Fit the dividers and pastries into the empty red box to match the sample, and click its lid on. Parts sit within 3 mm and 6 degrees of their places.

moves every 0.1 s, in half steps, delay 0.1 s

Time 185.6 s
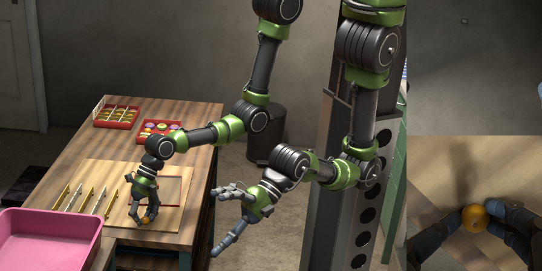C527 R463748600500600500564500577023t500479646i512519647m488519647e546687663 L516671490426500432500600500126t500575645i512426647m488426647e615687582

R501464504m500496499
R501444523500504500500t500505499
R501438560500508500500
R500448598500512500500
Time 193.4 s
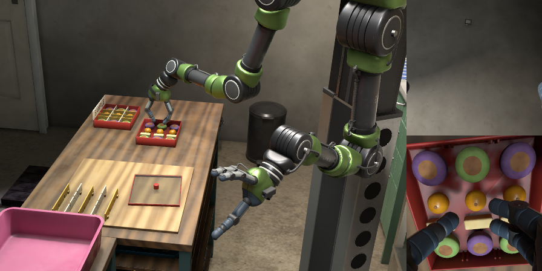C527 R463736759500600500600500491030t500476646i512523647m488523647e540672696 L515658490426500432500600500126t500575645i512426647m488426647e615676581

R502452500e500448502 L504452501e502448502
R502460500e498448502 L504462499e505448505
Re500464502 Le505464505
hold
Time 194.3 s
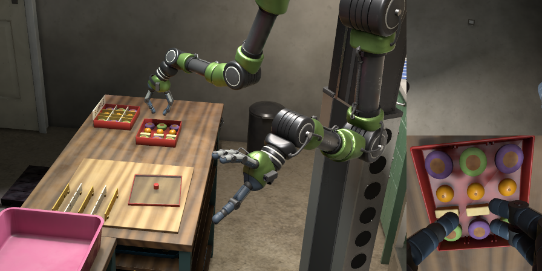C527 R463727759500600500600500491030t500476646i512523647m488523647e540661696 L515649490426500432500600500126t500575645i512426647m488426647e615665582

R497496477500490500500
R489496448500476500500
R481496414500454498500
R476496392500434498500
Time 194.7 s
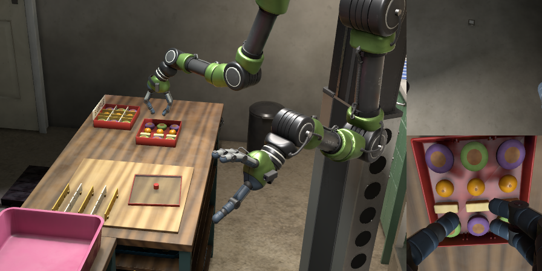C527 R462727756500600500600500496030t500476646i512523647m488523647e540662695 L515649491427499432500600500126t500575645i512426647m488426647e615665582

R473496379500418498500
R471496378500408498500
R472498383500404498500
R473498387500402498500
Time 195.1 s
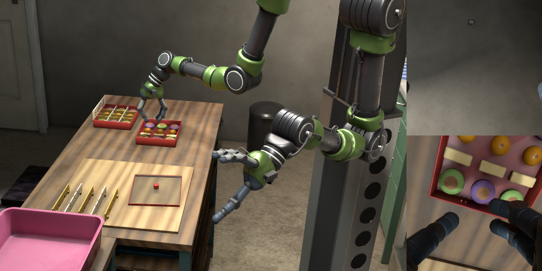C527 R457726737501600502592498539030t500476646i512523647m488523647e540662690 L515649490427500432500600500126t500575645i512426647m488426647e615665582

R475498394500402498500
R474496398500402498500
R474496400500402498500
R474496400502402498500
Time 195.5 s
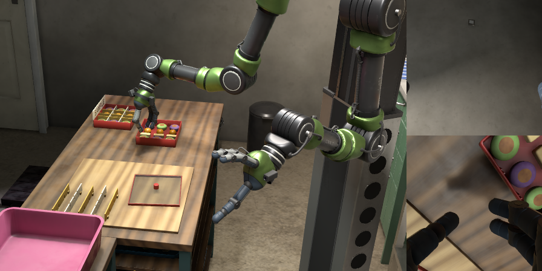C527 R452726719501600504556496583030t500476646i512523647m488523647e536662688 L515649490427500432500600500126t500575645i512426647m488426647e615665582

R471496401502404500500
R471498401504404501500
R468496400503404503500
R466496398505404505500
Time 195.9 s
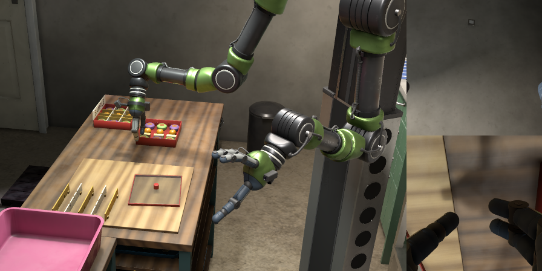C527 R446726702499600506502494600030t500476646i512523647m488523647e528659686 L515649490427500432500600500126t500575645i512426647m488426647e615665582

R461496393506404508500
R461498386506404508500
R460498380506404508500
R463500375505406505500
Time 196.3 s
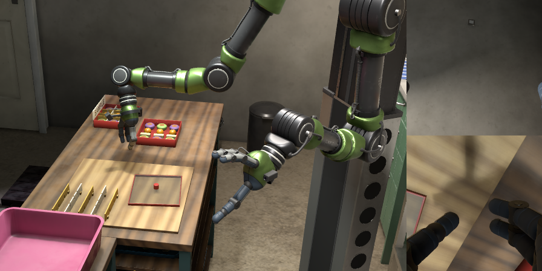C527 R439726684491599508447489584030t500476646i512523647m488523647e520656680 L515649490427500432500600500126t500575645i512426647m488426647e615665582

R471504378503416503500
R482508389502428498500
R502512418502448492500
R518514449501466488500
